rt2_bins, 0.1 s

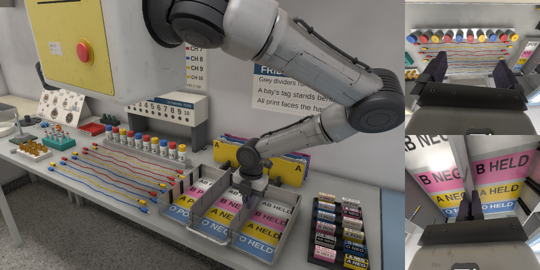R 265 -228 69, 0 0 -100, 9 -100 0, 4. L 393 369 310, 6 -6 -100, -6 -100 5, 94. Base. Camera -354 -528 609, 72 56 -41, 61 -79 -1

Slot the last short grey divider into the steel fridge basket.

0 128 128 128 128 128 128 213 128 128 128 128 128 128 0 128 128 128
